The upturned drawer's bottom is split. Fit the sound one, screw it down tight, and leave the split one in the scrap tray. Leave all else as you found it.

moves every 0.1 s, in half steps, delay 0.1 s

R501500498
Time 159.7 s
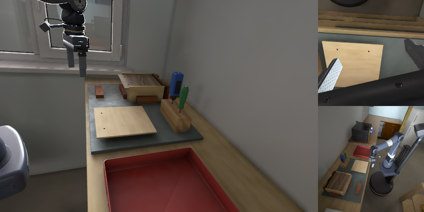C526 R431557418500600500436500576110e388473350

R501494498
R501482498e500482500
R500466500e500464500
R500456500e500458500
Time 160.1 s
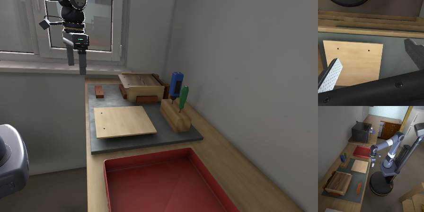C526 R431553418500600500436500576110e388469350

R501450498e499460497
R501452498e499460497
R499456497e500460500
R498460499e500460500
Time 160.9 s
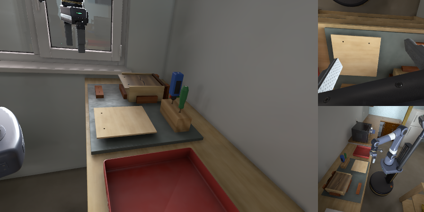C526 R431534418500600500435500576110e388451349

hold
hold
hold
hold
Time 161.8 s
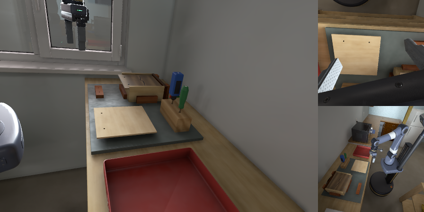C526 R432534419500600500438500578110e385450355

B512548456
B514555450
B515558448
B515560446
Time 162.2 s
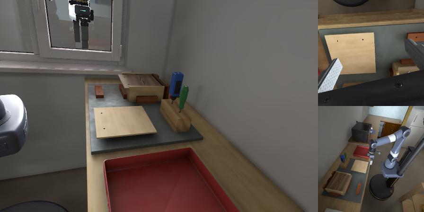C526 R433534432500600500449500586110e378450376

B515557448
B513551453
B511544460
B509535468
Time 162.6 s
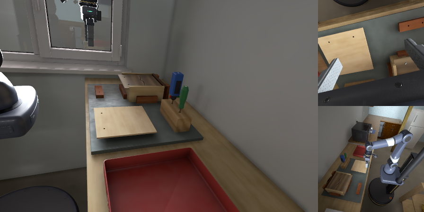C526 R436534445500600500463500593110e373450396

B505522480
B502510491
hold
hold
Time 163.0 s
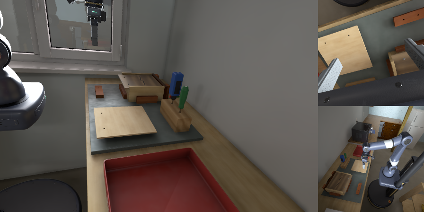C526 R438534449500600500468500595110e373450402

hold
hold
hold
hold
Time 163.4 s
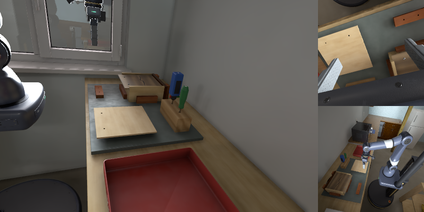C526 R438534449500600500468500595110e373450402

R510500499500504500462
R523504500500512500500
R541506502503522499500
R559508504503530499500
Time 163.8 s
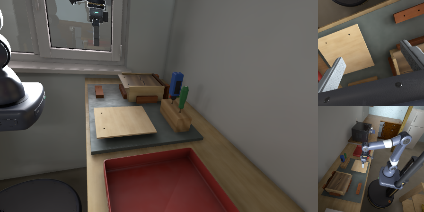C526 R443535450500600500477500597087e377450404

R577510505504536498500
R587514507504542498500
R588514506504544498500
R588512506502544497500
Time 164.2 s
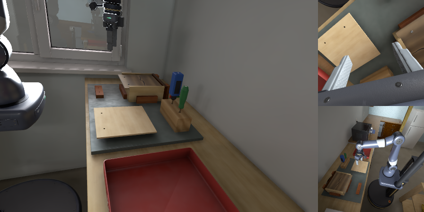C526 R461538451501600503507497600072e390453410

R590512507502546497500
R590514507504546498500
R589514504504544498500
R587512505504544498500
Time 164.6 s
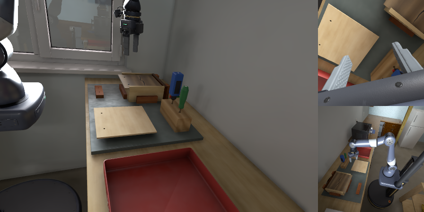C526 R482541453504600504541495591072e406459416

R588512506505544496500
R588512506505544496500
R588512506504546498500
R588512506502544497500
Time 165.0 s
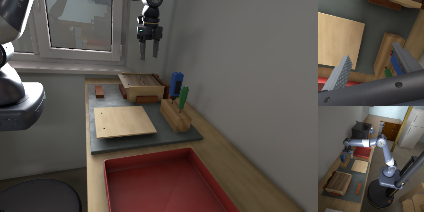C526 R501544454507600505570492571072e421468420

R588512506502544497500
R584512505504544498500
R577510505504538498500
R564508503502532497500
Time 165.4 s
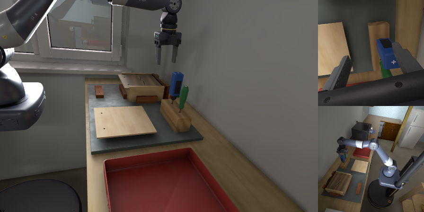C526 R521546455509600504589490545072e436483423

R545506500502524497500
R528504501502514497500
R512500500501506498500
hold
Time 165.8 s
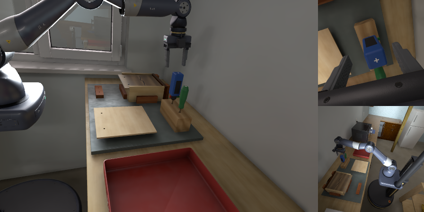C526 R528548456511599504594488533072e442490425

hold
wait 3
R497496498
hold
hold
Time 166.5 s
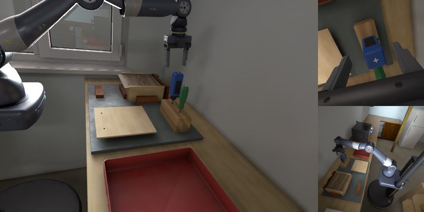C526 R528547456511599504594488533072e442490425

hold
R499508494499500502484
R502522489500500504500
R507540485497500508500
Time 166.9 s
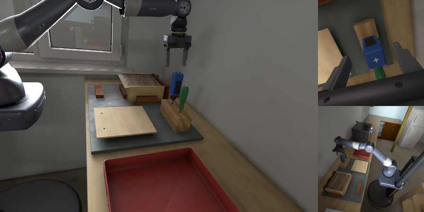C526 R528549455510599503594489533065e443491424

R510556480495500511500
R511568479495500511500
R508568479496500510500
R503560483499500506500
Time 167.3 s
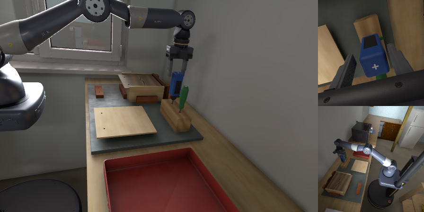C526 R530562451502600500594498534056e449502424

R502552489500500504500
R500534496
R499522497
R498508496
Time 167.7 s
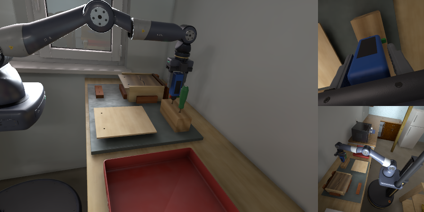C526 R531572449499600500594501534056e451506424

hold
hold
R498498499500500500460
R498498499500500500460
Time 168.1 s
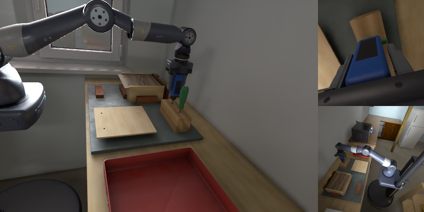C526 R531573449499600500594501534054e451506424

R498498499500500500460
R498498499500500500460
R498498499500500500490
R498498499500500500490
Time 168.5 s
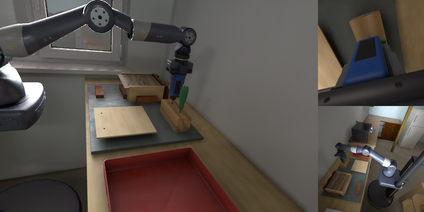C526 R531573449499600500594501534042e451506424

R498498499500500500490
hold
hold
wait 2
R497488498501500498500
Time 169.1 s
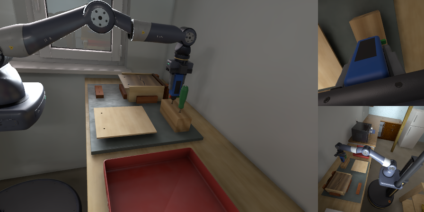C526 R531573449499600500594501534042e451507424

R495474497
R495452497502500497500
R493436496502500497500
R492428495503500495500
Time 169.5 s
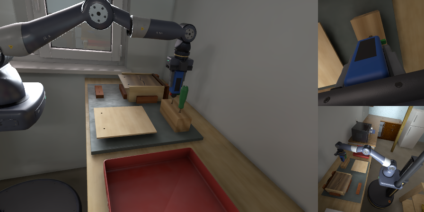C526 R531566449501600501594499534042e449501423

R489430495503500495500
R485442498500500496500
R480456506
R464466520
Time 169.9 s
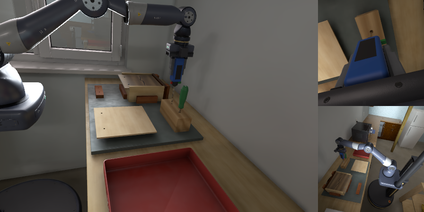C526 R528553449505600502594495534042e444493422

R444472533
R426476546
R415480553501500503500
R411486555500500504500
